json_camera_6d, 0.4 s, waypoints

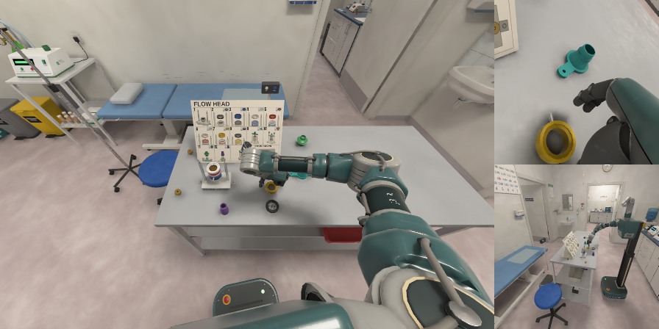R 108 75 710, 0 62 78, 95 -25 20, 88, tips 15 -5 125, 24 98 126, 6 99 125, -10 41 66, -21 39 60. Base. Head -10 52. Camera 1515, 0 -62 -78
{"arm": {"position": [0.108, 0.075, 0.710], "rotation": [-0.322, -0.744, 0.586, 0.947, -0.251, 0.201], "gripper": 0.088, "thumb": [0.015, -0.005, 0.125], "index": [0.024, 0.098, 0.126], "middle": [0.006, 0.099, 0.125], "ring": [-0.010, 0.041, 0.066], "little": [-0.021, 0.039, 0.060]}, "base": [0.000, 0.000, 0.000], "head": [-0.174, 0.899]}

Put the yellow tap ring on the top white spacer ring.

{"arm": {"position": [0.110, 0.100, 0.744], "rotation": [-0.323, -0.743, 0.587, 0.946, -0.252, 0.202], "gripper": 0.075, "thumb": [0.015, 0.002, 0.125], "index": [0.024, 0.091, 0.126], "middle": [0.006, 0.089, 0.126], "ring": [-0.010, 0.040, 0.066], "little": [-0.021, 0.038, 0.060]}, "base": [0.000, 0.000, 0.000], "head": [-0.174, 0.899]}
